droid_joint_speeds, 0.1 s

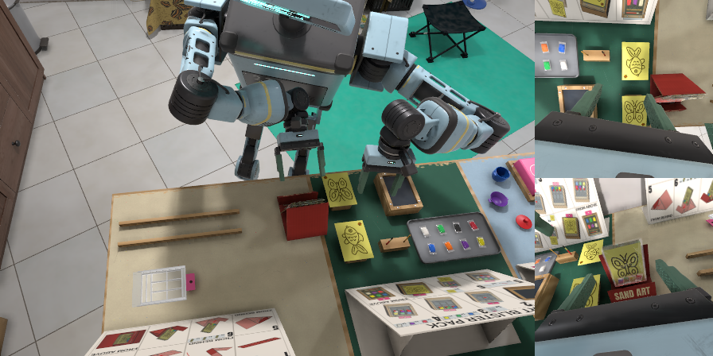R joints 131 -8 -111 128 -151 97 121, 392 110 122, 82 33 -46, 38 -93 1, 106. L joints 101 65 -51 134 -98 107 70, 426 303 181, 30 5 -95, 14 -99 -1, 74. Torso joints 365. Base. Camera 946 73 969, -52 -6 -85, -21 98 6

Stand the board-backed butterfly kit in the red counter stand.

done
